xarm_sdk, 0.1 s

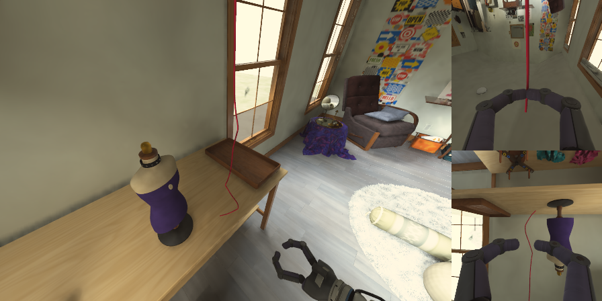R 308 -166 186, 74 57 -34, -60 80 3, 22, tips 0 -19 130, 0 19 130. L 457 -16 907, 47 -86 20, 88 47 -2, 0, tips 0 6 130, 0 -6 131. Base. Camera 103 0 704, 81 0 -58, 0 -100 0
right.set_servo_cartesian([308.0, -166.0, 186.4, 175.7, 69.9, -146.9])
right.set_gripper_position(146)
right.move_thumb(0.0, -19.5, 130.1)
right.move_index(0.0, 18.8, 130.2)
left.set_servo_cartesian([457.2, -15.9, 907.0, -6.1, 78.7, -67.8])
left.set_gripper_position(0)
left.move_thumb(0.0, 6.2, 130.2)
left.move_index(0.0, -5.8, 131.2)
base.move(0.0, 0.0, 0.0)

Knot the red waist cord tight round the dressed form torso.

right.set_servo_cartesian([307.6, -166.2, 186.4, 175.8, 69.9, -146.8])
right.set_gripper_position(148)
right.move_thumb(0.0, -19.6, 129.6)
right.move_index(0.0, 19.1, 130.3)
left.set_servo_cartesian([456.7, -16.3, 907.2, -5.9, 78.7, -67.6])
left.move_thumb(0.0, -12.3, 114.7)
left.move_index(0.0, 22.2, 106.2)
base.move(8.1, -37.3, 6.5)
